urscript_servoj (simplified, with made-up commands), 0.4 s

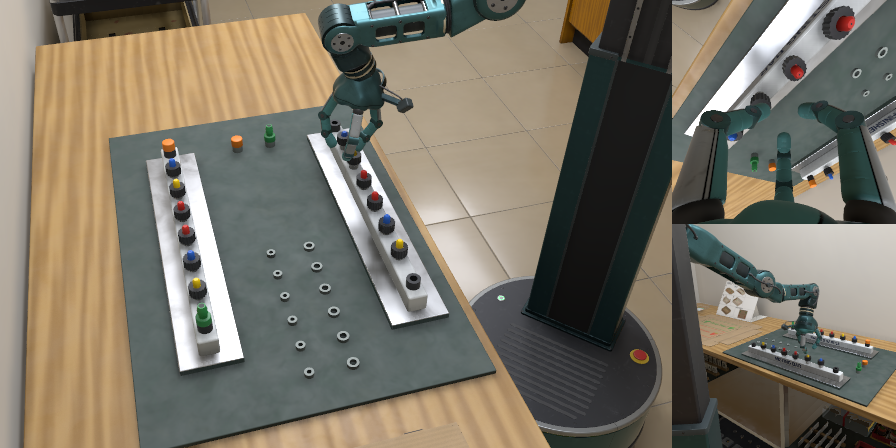R joints 50 50 34 -11 -109 -26, 410 -409 980, 21 -9 -97, 88 -42 23, 39, tips 0 -27 152, 24 14 152, -24 14 152. Torso joints 840. Base. Camera 1406 199 1804, -64 -40 -66, -54 84 0
servoj([0.8794, 0.8729, 0.5966, -0.1987, -1.8960, -0.4572])
rq_move(188)
set_thumb([0.000, -0.027, 0.152])
set_index([0.024, 0.014, 0.152])
set_middle([-0.024, 0.014, 0.152])
set_torso([0.840])
set_base([0.000, 0.000, 0.0000])

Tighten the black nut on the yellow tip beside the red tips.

servoj([0.8721, 0.7599, 0.8249, -0.4875, -1.7346, -1.2915])
set_middle([-0.025, 0.014, 0.152])
set_base([0.000, 0.000, 0.0001])
